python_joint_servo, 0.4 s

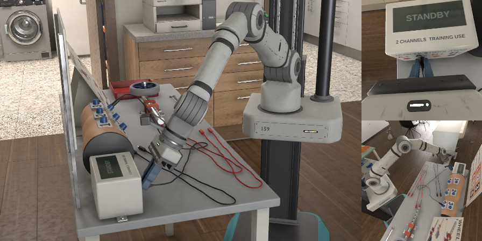R joints 16 53 71 -41 37 74, 767 -293 51, 28 -49 -82, -87 -49 -1, 11. Torso joints 434. Base. Camera 1862 98 624, -91 -24 -33, -25 97 -3
arm.servo_j([0.278, 0.928, 1.244, -0.721, 0.642, 1.299])
arm.gripper.move(0.011)
torso.move(0.434)
base.move(0.000, 0.000, 0.000)

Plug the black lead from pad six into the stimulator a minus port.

arm.servo_j([0.276, 0.926, 1.247, -0.721, 0.643, 1.301])
arm.gripper.move(0.022)
